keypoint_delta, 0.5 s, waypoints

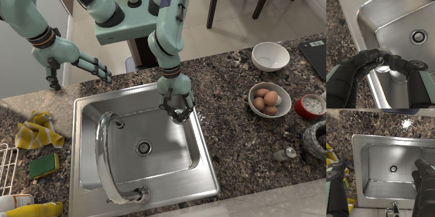R -321 458 337, 0 100 0, 98 0 19, 152, tips 0 -92 177, 15 90 178, -15 90 178. L 11 597 260, 11 91 -41, -98 18 12, 9, tips 0 17 176, 15 -11 177, -15 -18 178. Camera 1569, -8 90 43, 100 8 0

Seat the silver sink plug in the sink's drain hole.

R500500500 L402549486485498500465502493t500495498i500500499m500509497
